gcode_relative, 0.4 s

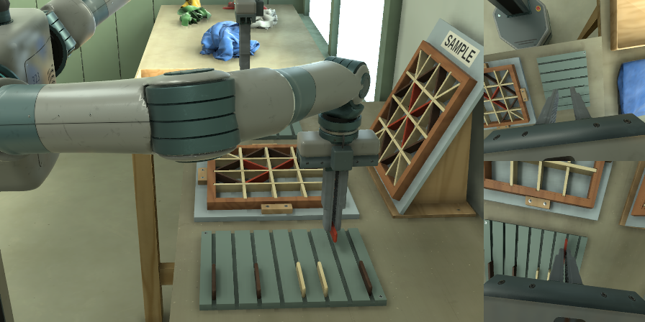R 656 -214 42, 0 0 -100, 100 3 0, 5. L 530 371 156, 0 0 -100, 0 100 0, 30. Camera 455 -1127 602, 4 90 -43, 100 -4 0

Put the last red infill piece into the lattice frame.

T1 G91 G1 X-17.7 Y72.6 Z10.0 A0.5 B0.1 C13.9 S0.0
